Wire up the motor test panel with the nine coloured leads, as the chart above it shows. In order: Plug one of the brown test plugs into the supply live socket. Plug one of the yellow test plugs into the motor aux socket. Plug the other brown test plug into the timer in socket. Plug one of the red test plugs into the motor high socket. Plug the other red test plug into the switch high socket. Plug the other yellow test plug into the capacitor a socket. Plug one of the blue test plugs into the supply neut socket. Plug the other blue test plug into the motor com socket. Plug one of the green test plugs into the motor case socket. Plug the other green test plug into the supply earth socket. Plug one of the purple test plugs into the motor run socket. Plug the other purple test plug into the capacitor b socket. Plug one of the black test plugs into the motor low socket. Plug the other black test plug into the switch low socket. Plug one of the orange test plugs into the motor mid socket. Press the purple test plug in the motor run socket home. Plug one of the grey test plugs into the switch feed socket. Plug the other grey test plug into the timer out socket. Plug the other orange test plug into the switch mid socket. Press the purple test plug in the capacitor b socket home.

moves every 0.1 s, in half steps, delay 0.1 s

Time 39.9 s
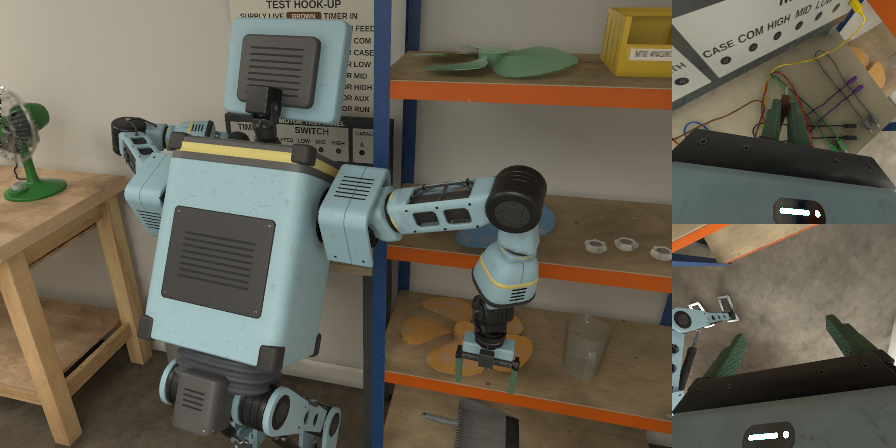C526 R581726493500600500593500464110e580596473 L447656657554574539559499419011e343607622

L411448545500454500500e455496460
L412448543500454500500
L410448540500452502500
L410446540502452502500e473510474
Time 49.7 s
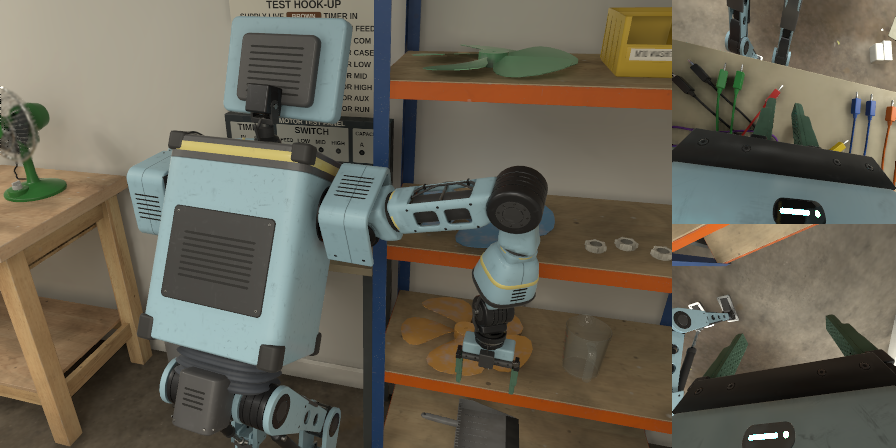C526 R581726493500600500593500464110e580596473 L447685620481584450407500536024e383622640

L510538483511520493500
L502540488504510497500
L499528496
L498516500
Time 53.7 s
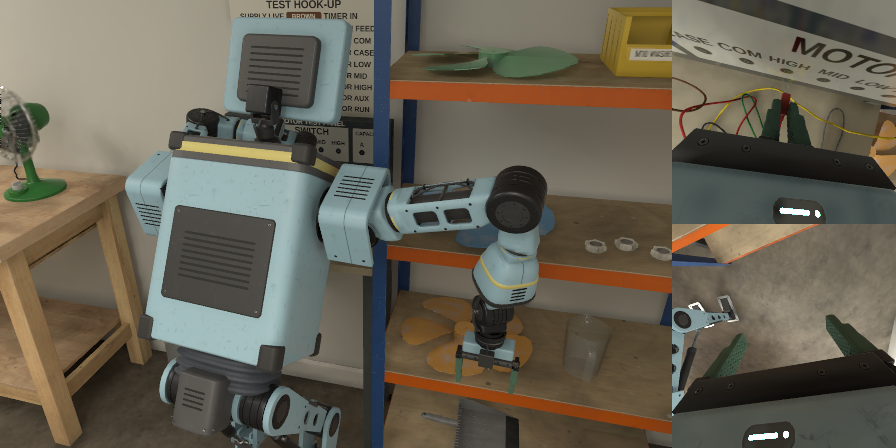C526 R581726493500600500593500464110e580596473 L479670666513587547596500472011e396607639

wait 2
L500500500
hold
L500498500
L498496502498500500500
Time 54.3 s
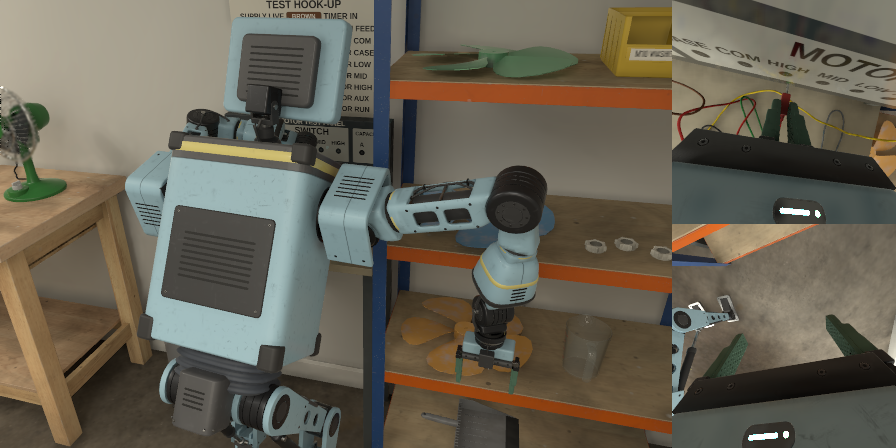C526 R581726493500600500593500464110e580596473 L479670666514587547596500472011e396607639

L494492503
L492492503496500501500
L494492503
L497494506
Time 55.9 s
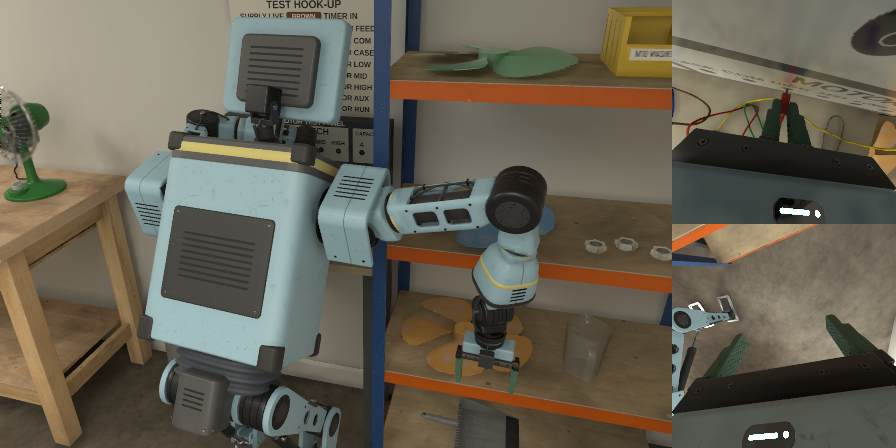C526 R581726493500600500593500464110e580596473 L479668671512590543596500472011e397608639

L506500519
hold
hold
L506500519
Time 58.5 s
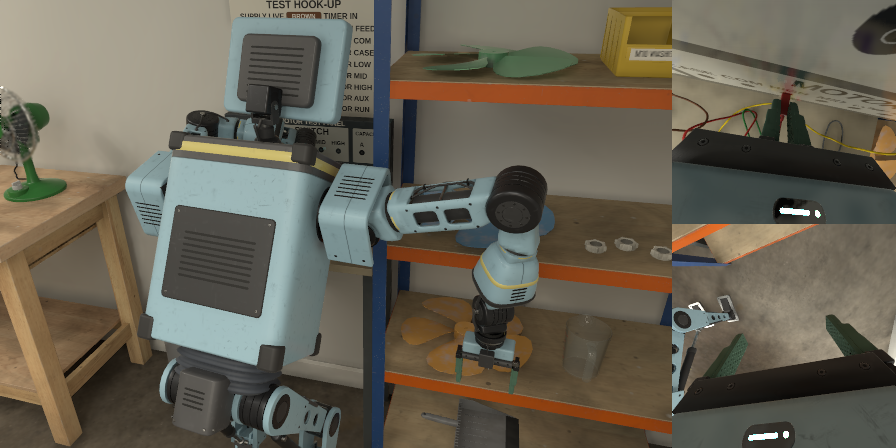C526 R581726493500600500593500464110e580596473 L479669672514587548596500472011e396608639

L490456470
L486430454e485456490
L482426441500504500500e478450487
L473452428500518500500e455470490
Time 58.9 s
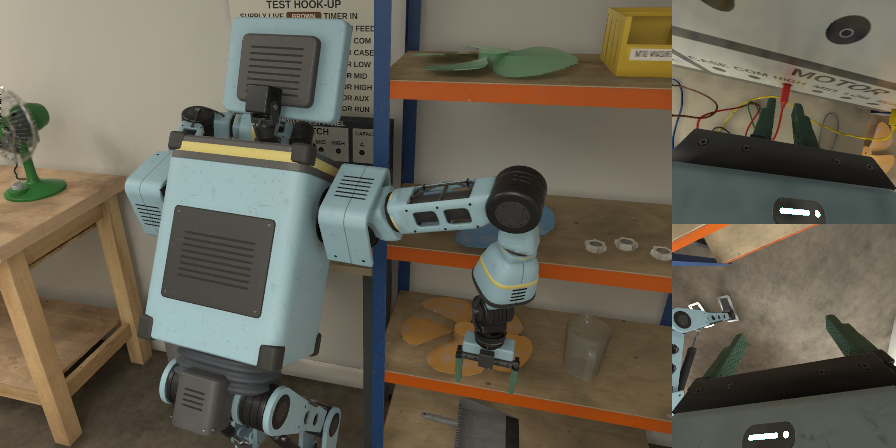C526 R581726493500600500593500464110e580596473 L476656663515586548596500471024e392600637

L464492423500538500500e434496493
L462514436500560500500e412512492
L462522453500578498500
L463528459500584498500
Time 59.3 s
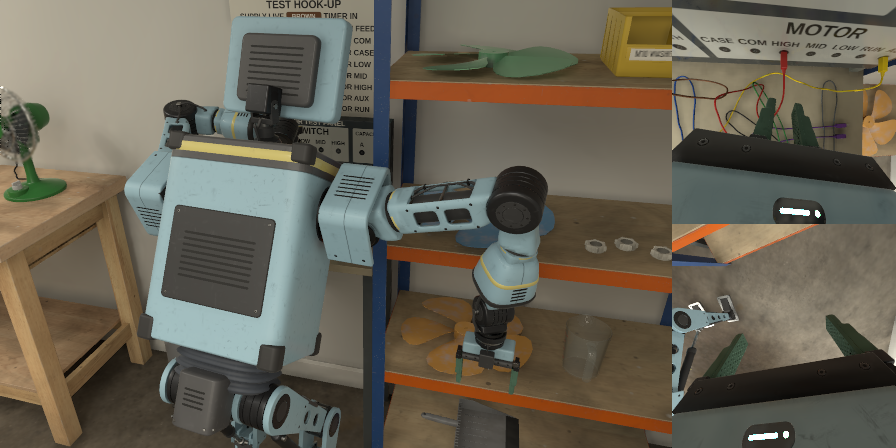C526 R581726493500600500593500464110e580597473 L470656650530586541581500441024e374602636

L463526461502584498500
L465524463503580496500e419532473
L466522465501576496500
L468522465500574498500
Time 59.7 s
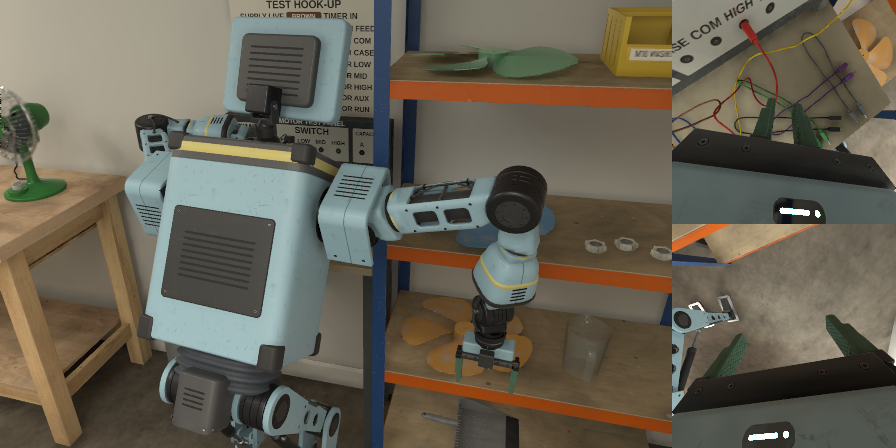C526 R581726493500600500593500464110e580597473 L461662641552584514526500403024e356610630

L468522467500574498500
L468522467499574496500
L466522465499576496500
L466524465500578498500
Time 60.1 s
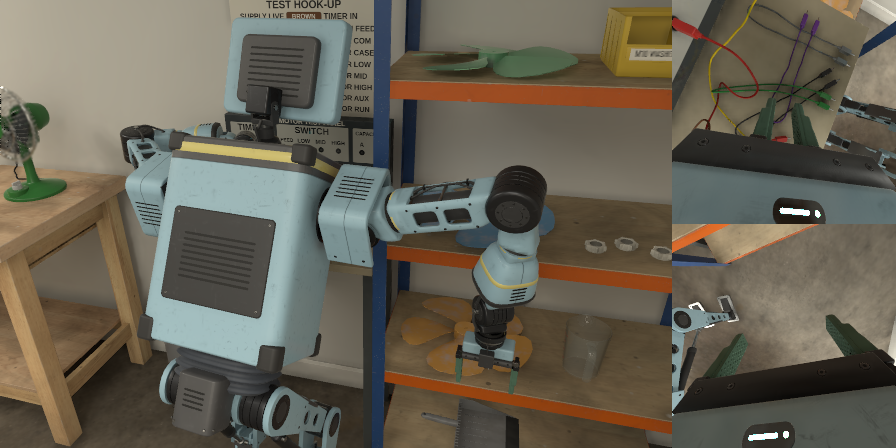C526 R581726493500600500593500464110e580596473 L455666635554583488478500402024e349618628

L465524463498582498500
L463526461498584498500
L463526461498584498500e526516516
L463524461496586497500e534512519
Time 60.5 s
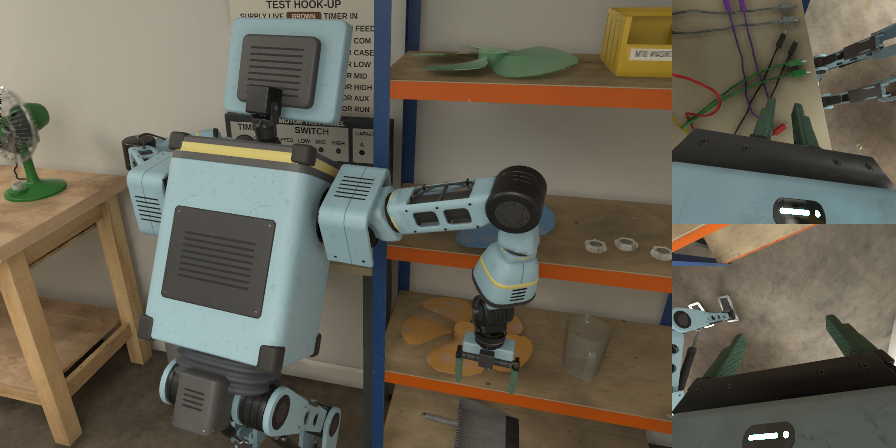C526 R581726493500600500593500464110e580596473 L447671626538582458426500432024e352623630

L461524462496586497500e541512522
L462526467496584499500e545514522
L466524479498582500500e551512523
L477520505498570500500e556508522
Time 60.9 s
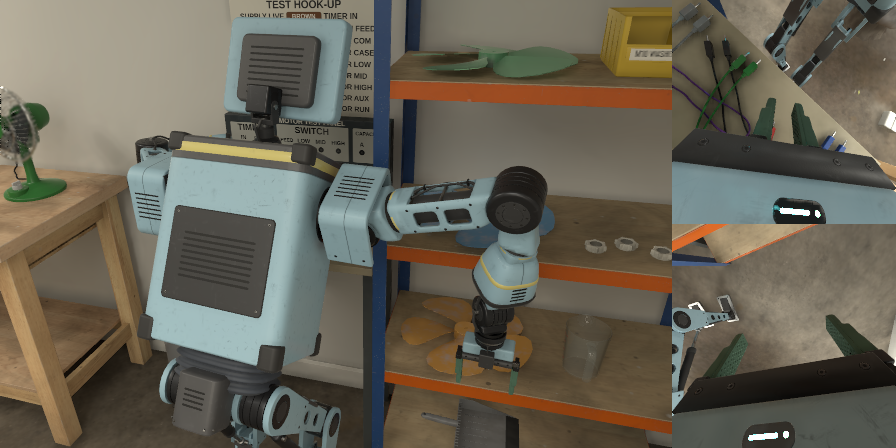C526 R581726493500600500593500464110e580596473 L438676619506580441401500489024e362626635

L500514548498542500500e554508519
L518504577e552500517
L519502567
L513500542
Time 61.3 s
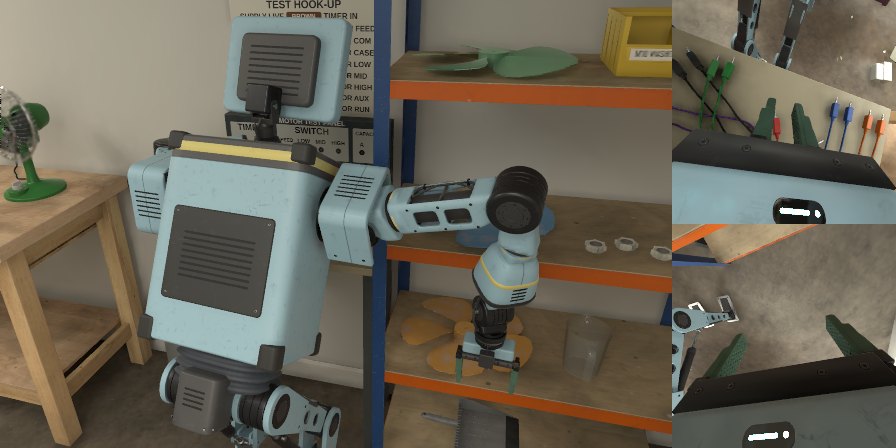C526 R581726493500600500593500464110e580597473 L439679630491580440401500516024e372626638

L507500521
L503500510502500500500
L501500504
hold
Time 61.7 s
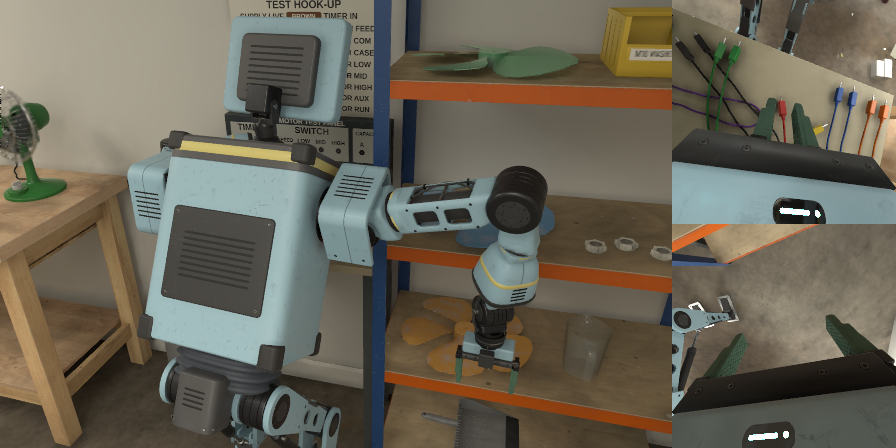C526 R581726493500600500593500464110e580596473 L440679634491580441401500516024e374627638

hold
L501498496508486499500
L499498490516472500500
L498496486524458501500
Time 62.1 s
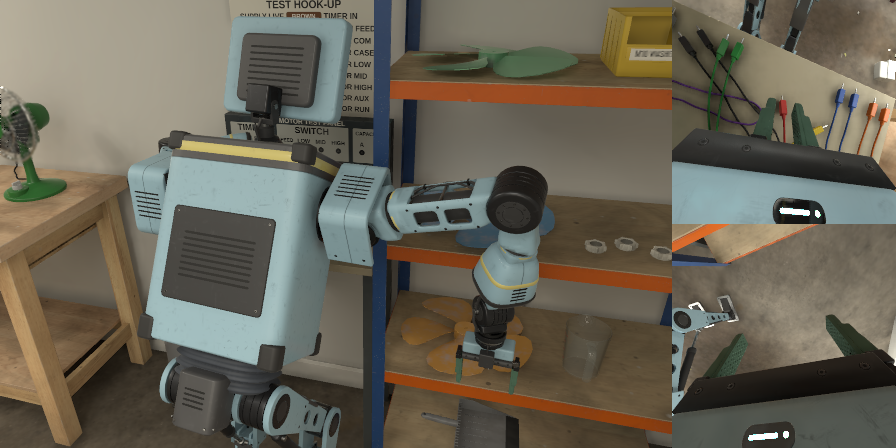C526 R581726493500600500593500464110e580596473 L440678633497583445400499506024e370626637

L498496484528452502500e440478480
L498496488524460501500e452478481
L499496492516474502500
L501498496508486501500
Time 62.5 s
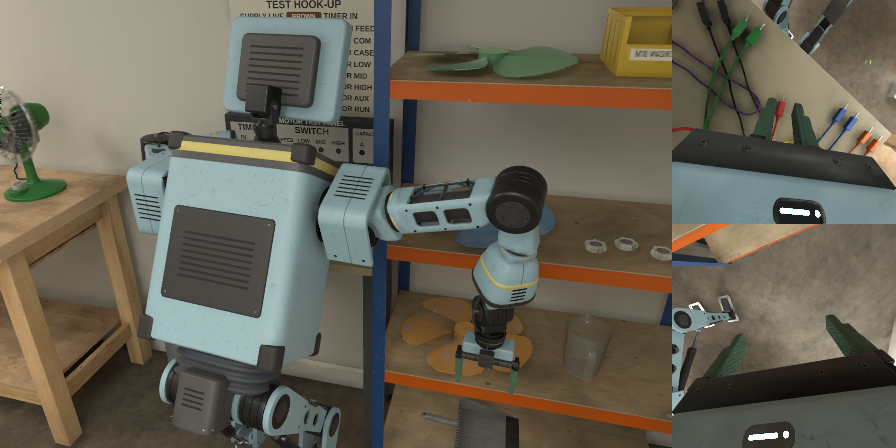C526 R581726493500600500593500464110e580596472 L440677630509592462403500476024e360622634

L500502498502494500500
L500500500500498500500
hold
hold
L497514504504508501503
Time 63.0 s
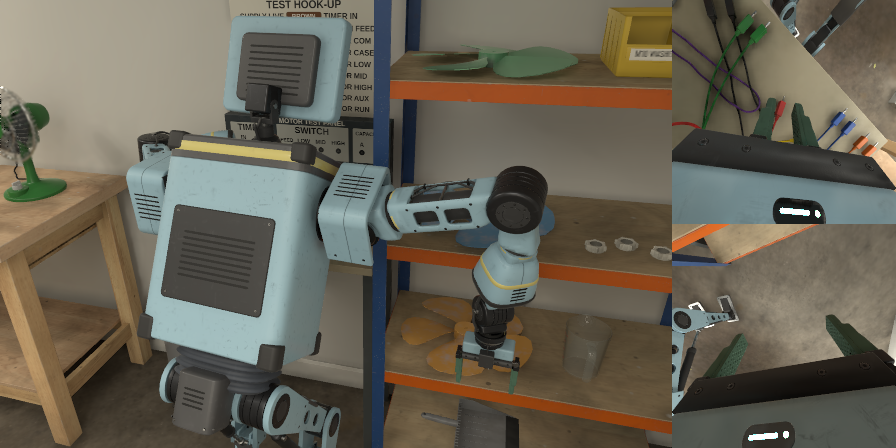C526 R581726493500600500593500464110e580597473 L440678630510592462403500474024e360622634

L497528508506516501500
L497542510508520503500
L497548510508522503500
L497546506506516501500
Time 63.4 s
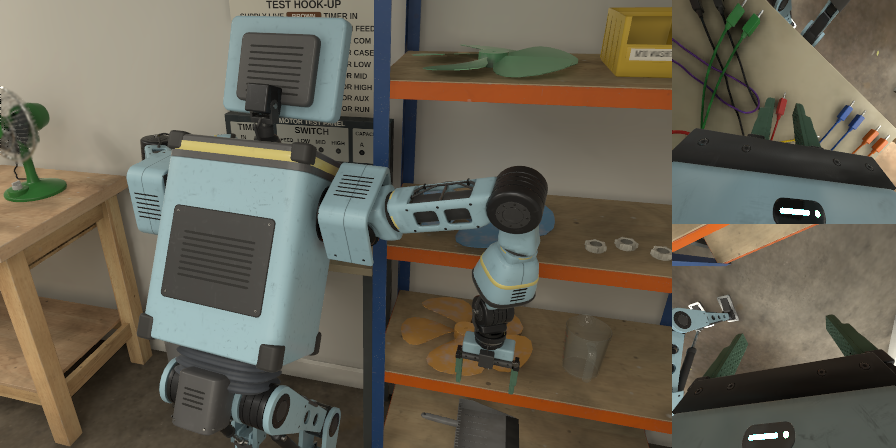C526 R581726493500600500593500464110e580597473 L439684632505594466401500486027e363625635

L500538502
L500530500502502500500
L500522498e500504500
Le498500500
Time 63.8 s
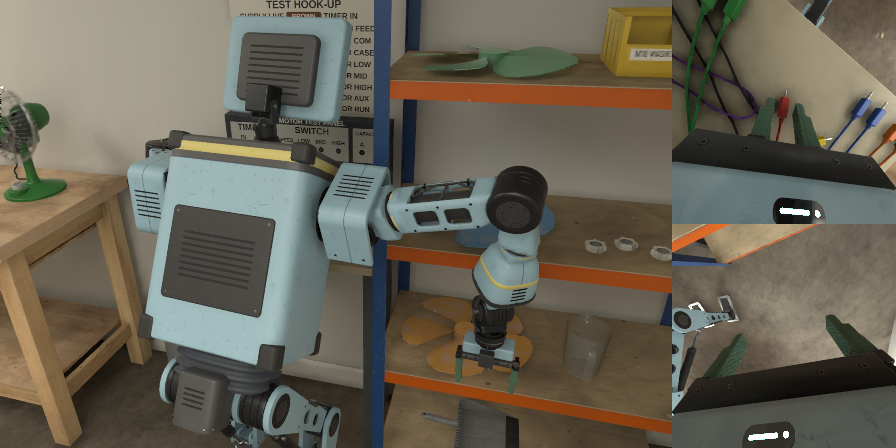C526 R581726493500600500593500464110e580596472 L439692632502595467400499491027e364627635

L500502500
hold
L500500500500500500473
hold
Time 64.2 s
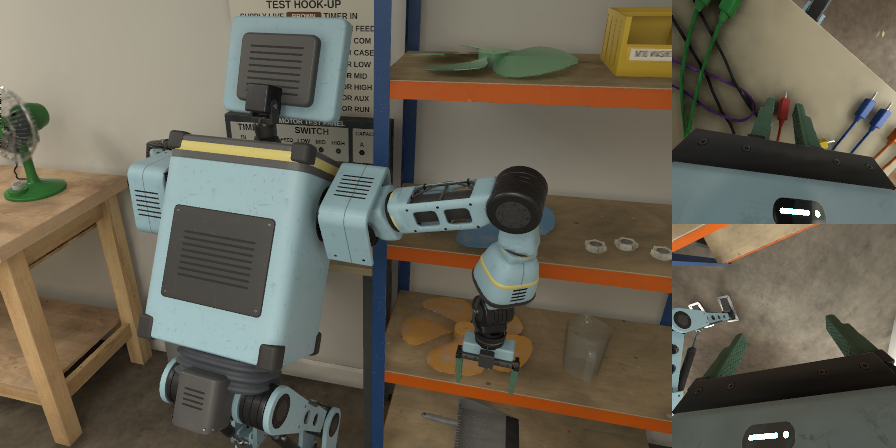C526 R581726493500600500593500464110e580596473 L439693632502595468400499491026e364627635

hold
hold
hold
hold
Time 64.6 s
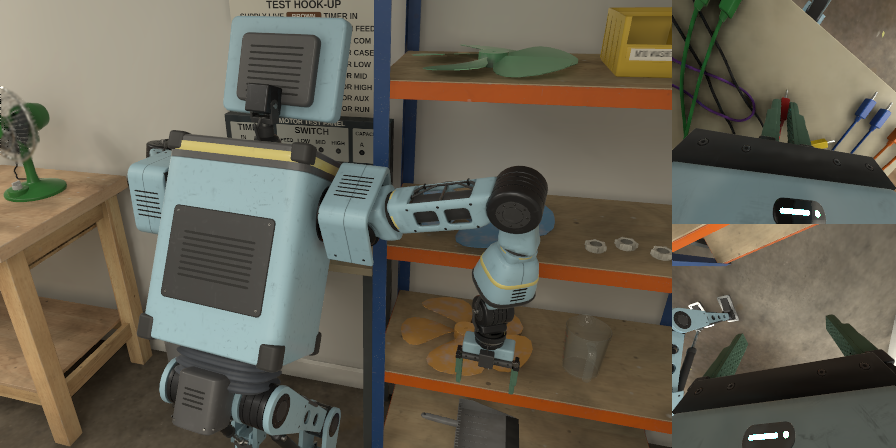C526 R581726493500600500593500464110e580596473 L439693632502595468400499491011e364628635

L497484490
L491466475
L486446454e473474490
L485434444498496500500e471466488
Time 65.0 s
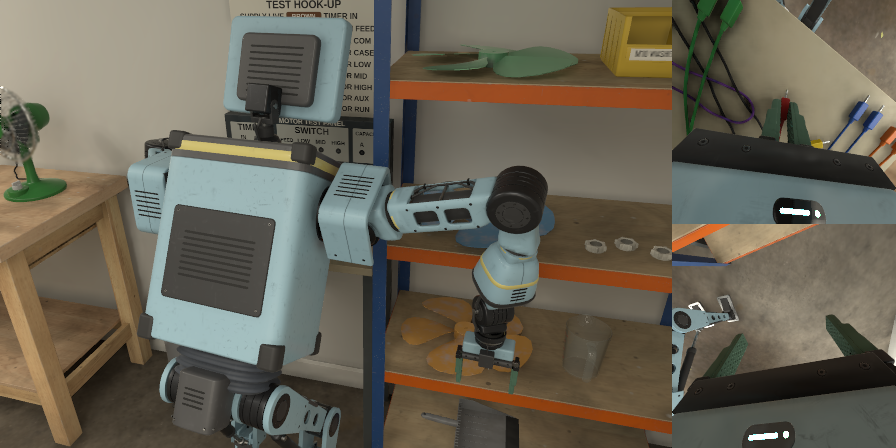C526 R581726493500600500593500464110e580597473 L438688628502595468400500491011e360625634

L507424465496474499500e479466491
L533422496492448499500e494472497
L550436519488432496500e500478500
L557450528487422494500e496482497
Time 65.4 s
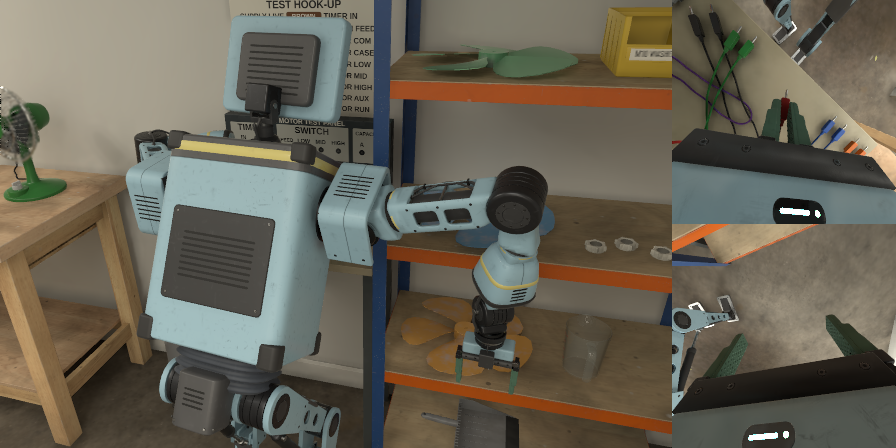C526 R581726493500600500593500464110e580597473 L441672623512593467406500466011e358618633

L559458530489418492500e498486498
L558460532491418491500e493482495
L559462530493418489500
L560456532496418487500
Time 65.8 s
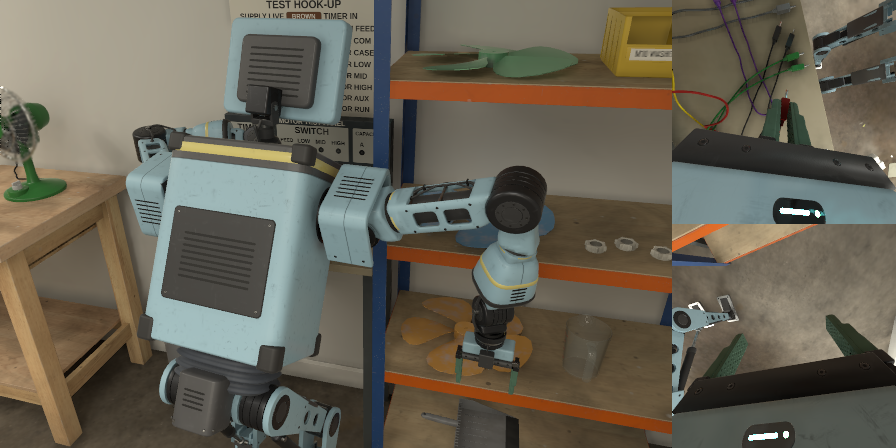C526 R581726493500600500593500464110e580596473 L454663630536590474443500418011e358614632

L559464530496420487500
L557460530498422488500e516466502
L553462527500424488500
L551464527502426488500
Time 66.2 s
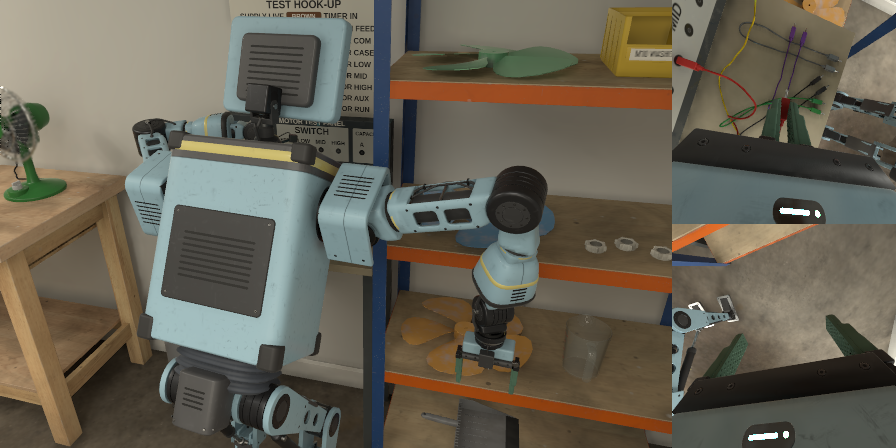C526 R581726493500600500593500464110e580596473 L466654636553585499498500400011e361608633

L551466527502428488500
L551464527504428488500e565472515
L551464527505426491500e582476517
L553462527507422491500e605466512
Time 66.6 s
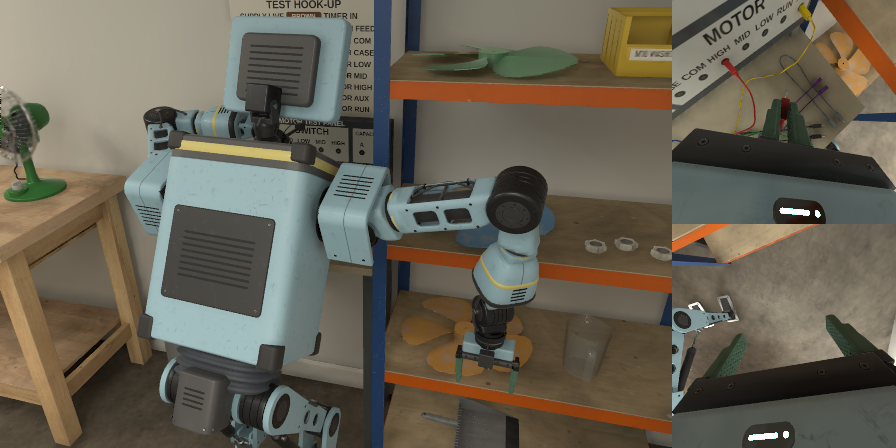C526 R581726493500600500593500464110e580597473 L479646643550580534556500417011e375602636

L556460532509418491500e623454502
L558462536511418491500e632454492
L554470546511428493500e625468485
L544486560506452497500e588490488
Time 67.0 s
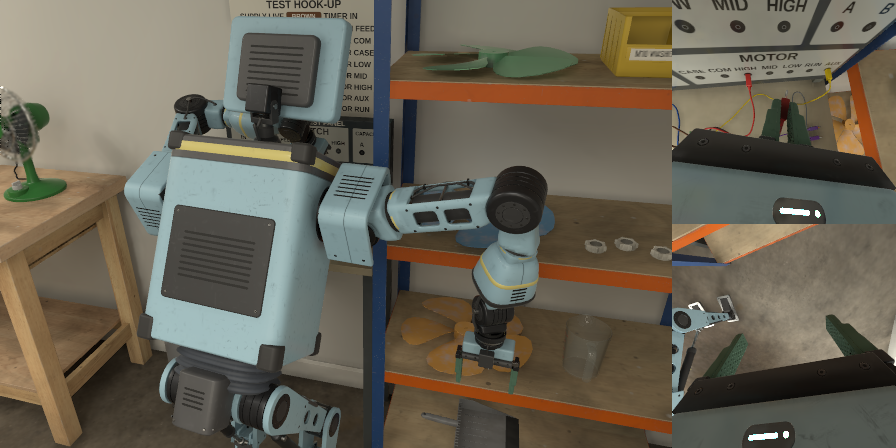C526 R581726493500600500593500464110e580596473 L490639649530574560590500456011e402593635

L531502567504474499500e551506495
L519508555502490498500
L509508536
L504506519
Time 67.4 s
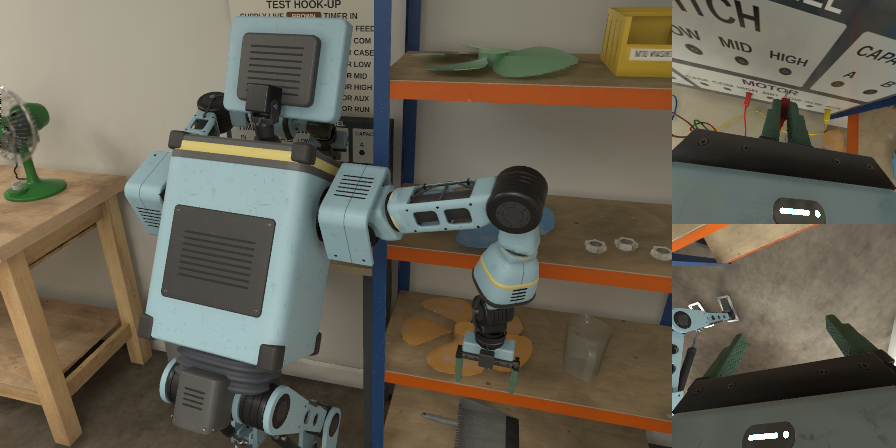C526 R581726493500600500593500464110e580596473 L496639661519572566596500472011e409595634

L501502508500500500500
hold
hold
hold
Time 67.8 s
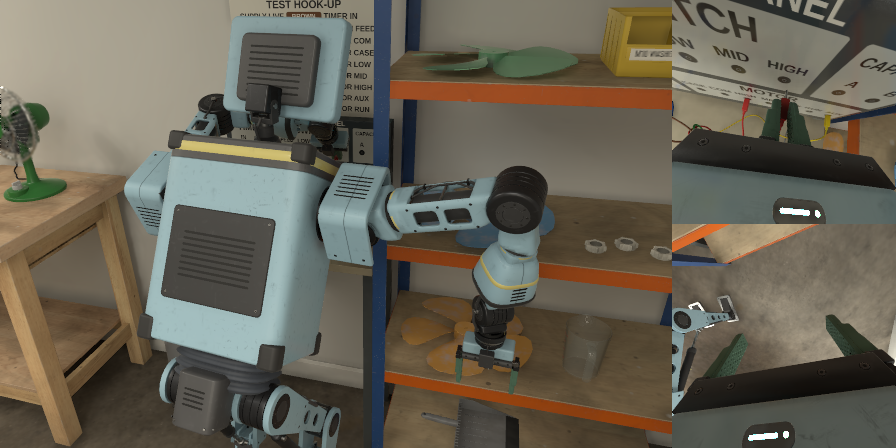C526 R581726493500600500593500464110e580597473 L496639663519572566596500472011e409595634

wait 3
L500498502
L498494502498500500500
L496492501
L494492501498500502500
L494494501498500502500
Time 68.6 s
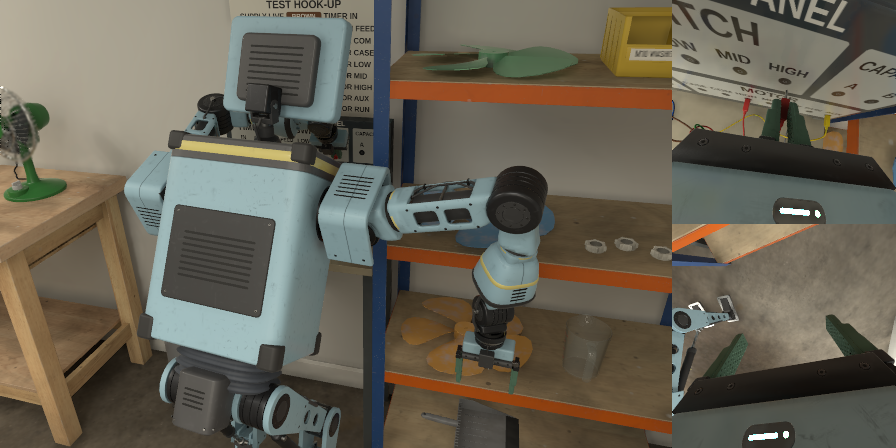C526 R581726493500600500593500464110e580597473 L496638663519573566596500472011e408595634

L496494501498500502500
L497496504
L501496508
L503500510
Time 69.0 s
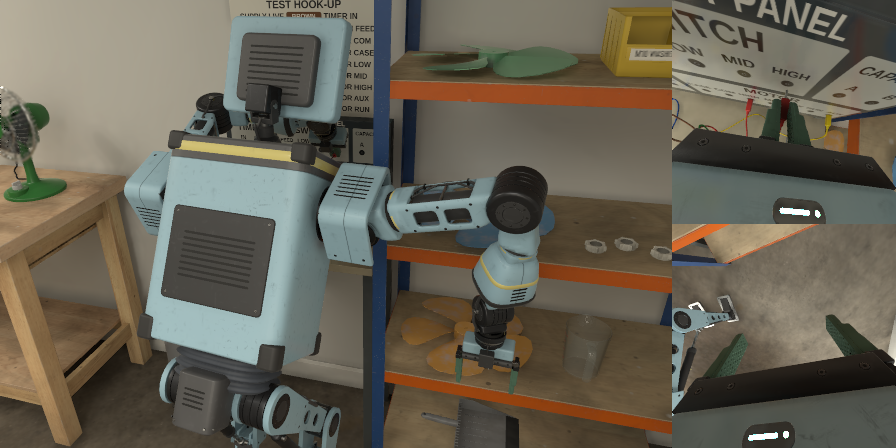C526 R581726493500600500593500464110e580597473 L495637664518574565596500472011e408595634

L503500510
L503500510
L503500510
L505500509
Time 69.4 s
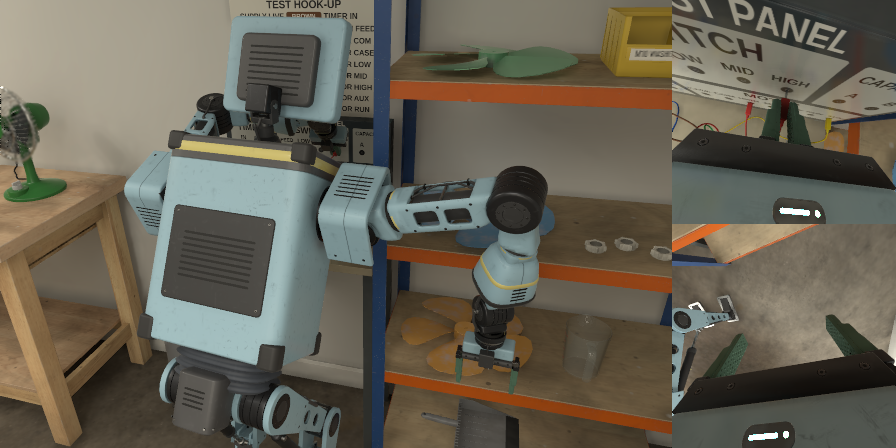C526 R581726493500600500593500464110e580597473 L495637666518574565596501472011e409595635

L505500511
L504500513
L506500515
L506500515
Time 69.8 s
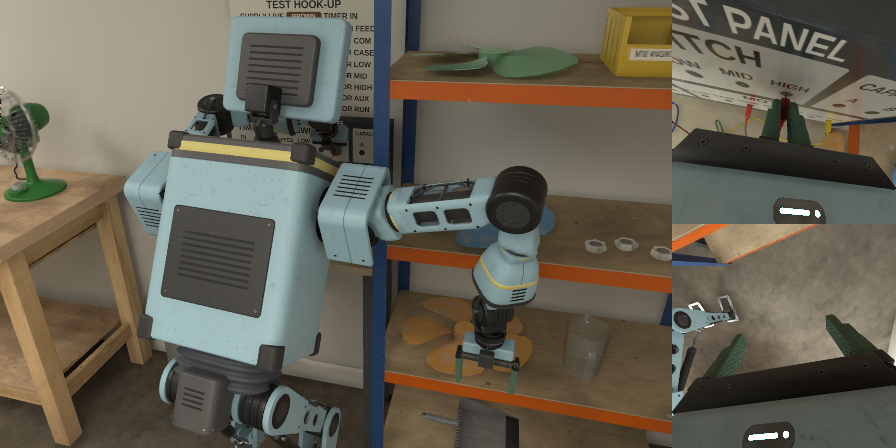C526 R581726493500600500593500464110e580596473 L496637668518575564596501472011e409596635

L506500517
L506500517
L506500517
hold
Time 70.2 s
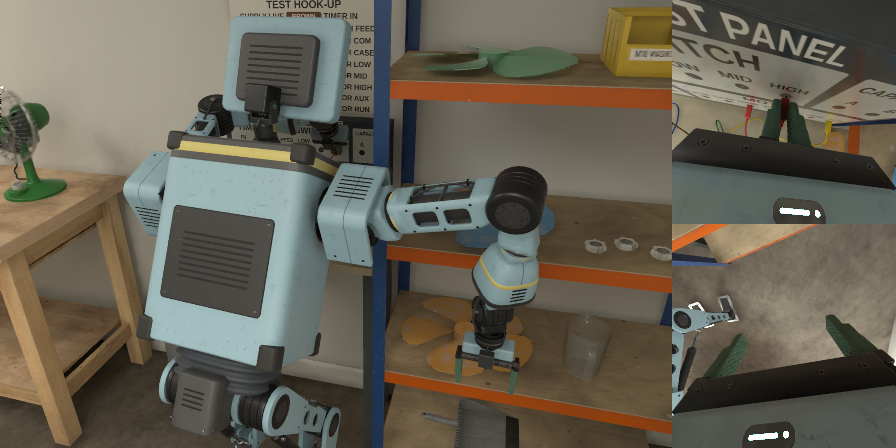C526 R581726493500600500593500464110e580596472 L496637668518575564596501472011e410596634

hold
L506500517
L507500521
L509500523
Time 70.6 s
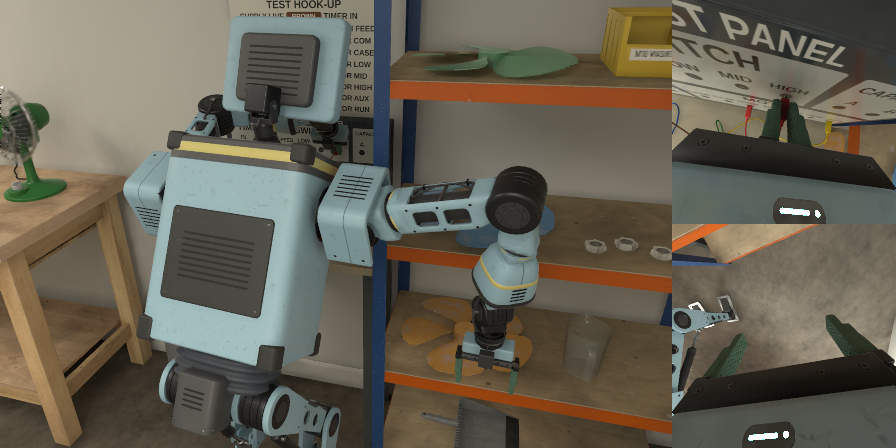C526 R581726493500600500593500464110e580596473 L496637668517575563596501472011e410596635

L509500525
L507500521
hold
hold
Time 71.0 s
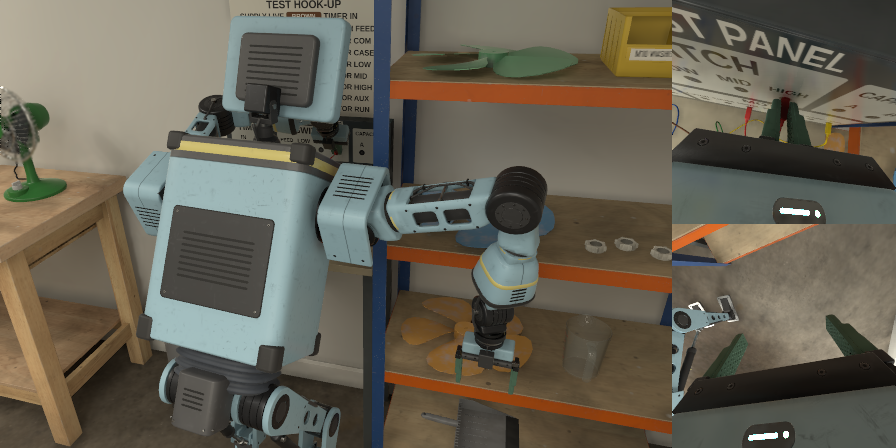C526 R581726492500600500593500464110e580596473 L496637669517575564596501472011e410596635

L505500511
L502500500e492494499
L500500498e492494499
Le496496499
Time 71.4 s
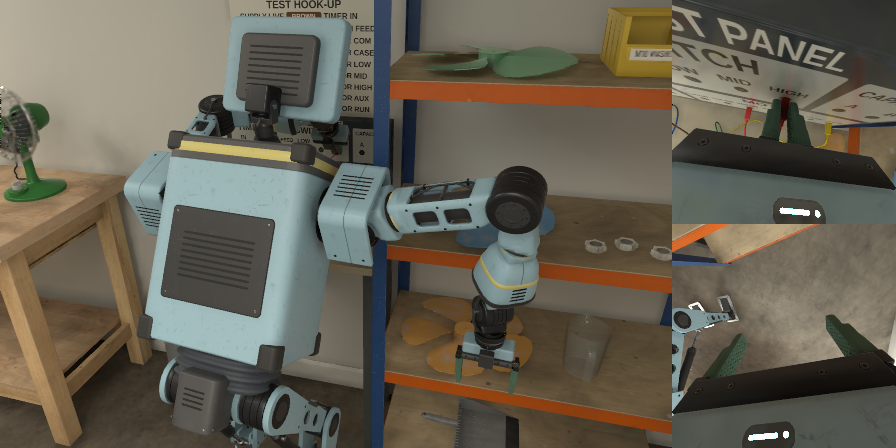C526 R581726493500600500593500464110e580597473 L496637669518574565596501472011e409595635

hold
hold
L502500500500500500513
L500496498
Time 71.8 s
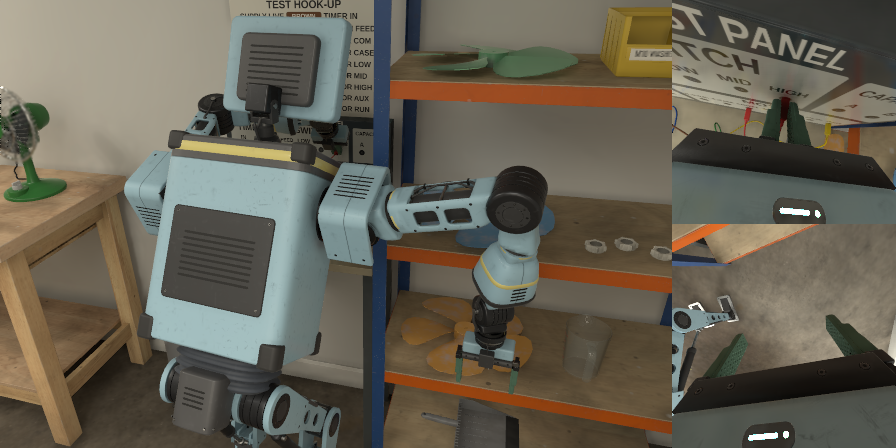C526 R581726493500600500593500464110e580597473 L496637669518574565596501472011e409595634

L496480483
L491462464
L484444441
L476440424498504500500e478458485
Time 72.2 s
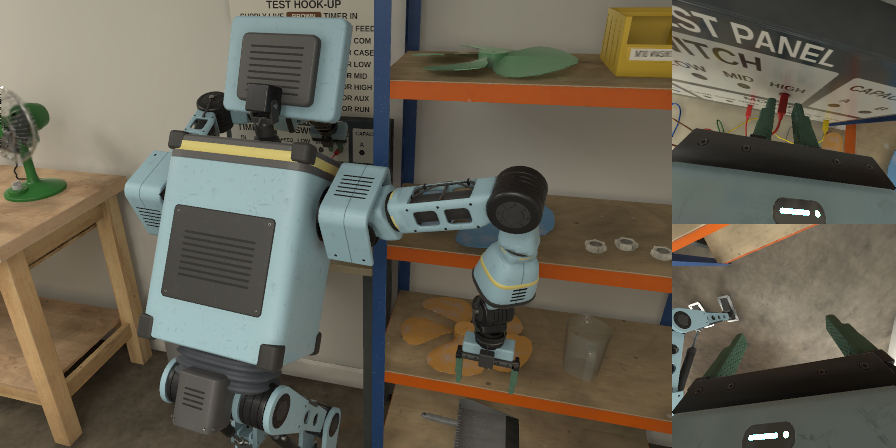C526 R581726493500600500593500464110e580597472 L495631664518574565596500472024e408591633

L463468418498522500500e446474495
L452510423500542500500e412504510
L443542444498564500500e382538519
L439554459498580500500e359564515
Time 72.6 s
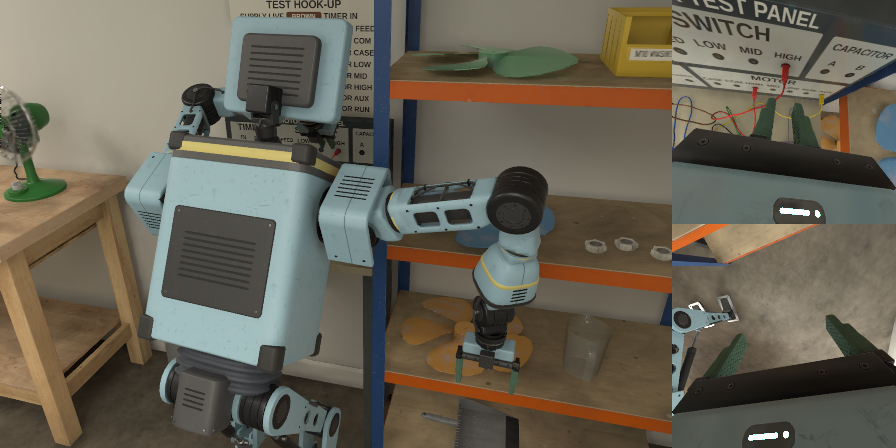C526 R581726493500600500593500464110e580596473 L487627647533574559587500452024e390591634

L438558467498584500500e356576503
L441556470498582500500e366572488
L447552471498576500500
L451548473500570500500
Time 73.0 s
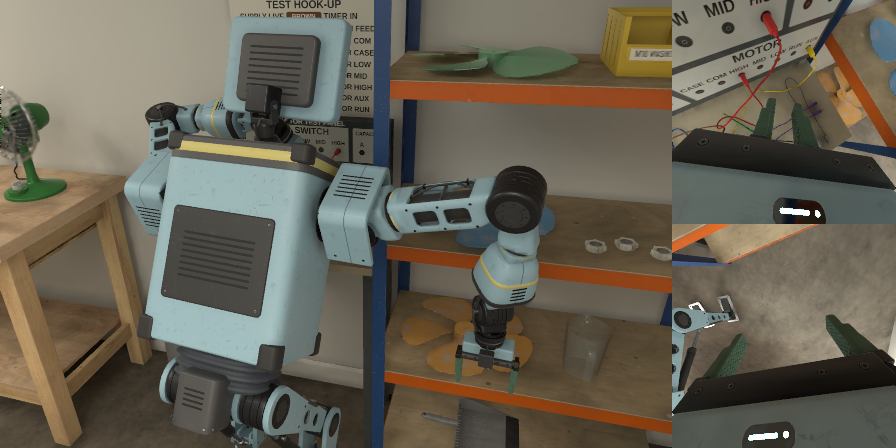C526 R581726493500600500593500464110e580596473 L474639640560574530545500411024e362606633

L455544476500566500500
L457542478498564500500
L457542478498564500500e464564485
L455544478500566500500e477566491
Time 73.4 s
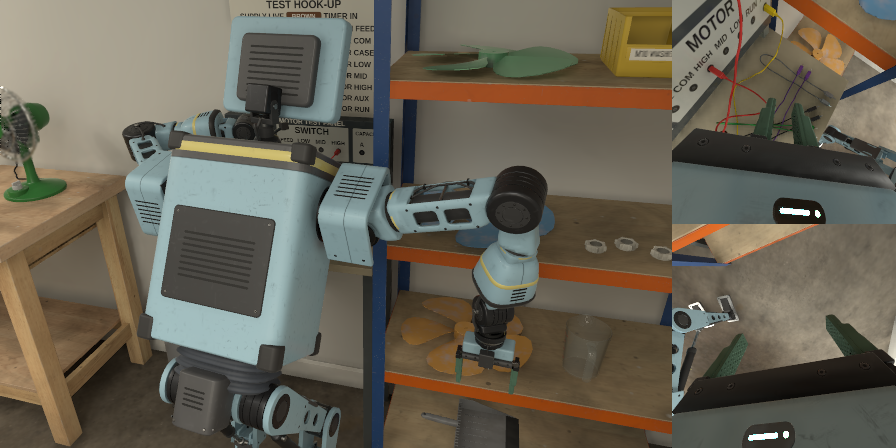C526 R581726493500600500593500464110e580596472 L464648635567574498497499400024e350618629

L451546477500570500500e483548492
L447544473500572500500
L445538462500578498500
L438544449500586500500
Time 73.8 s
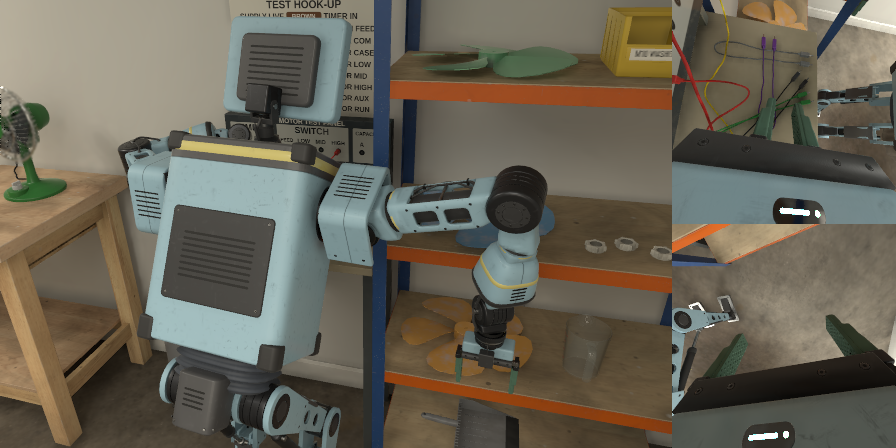C526 R581726493500600500593500464110e580597472 L453658629557574465448499415024e348627627

L433538443502588500500e521518511
L433532445502588500500e524512513
L437530461500588500500e536512519
L442530480500590502500e547514525
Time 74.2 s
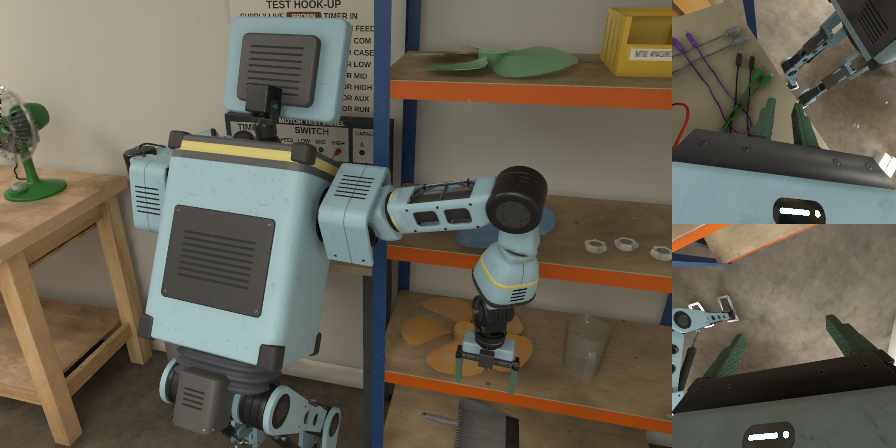C526 R581726493500600500593500464110e580596472 L437666617519574436404500471024e353631630

L449530501502590502500e559514528
L457532520502590500500e563502529
L461532537502588500500e567472529
L463530550502588502500e567448527
